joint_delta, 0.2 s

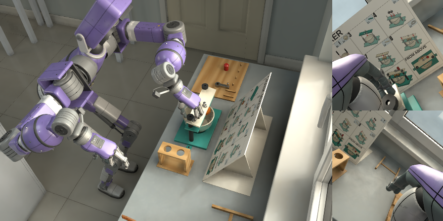R joints 145 99 -76 115 94 -86 12, 404 -429 252, 0 0 -100, 100 9 0, 96, tips 15 -12 123, 24 102 126, 6 107 126, -10 40 65. L joints 132 7 -84 88 60 -91 80, 570 -94 174, 0 0 -100, -100 0 0, 24, tips 14 -26 124, 24 -65 126, 6 -67 126, -11 -43 56. Torso joints 302. Base. Camera 930 -969 1287, -31 59 -75, 92 38 -8

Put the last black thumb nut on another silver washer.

Rt500500500i501504499m500500499r500500499 L500500500500500500500505t500504500i500495500m500496500r500500501
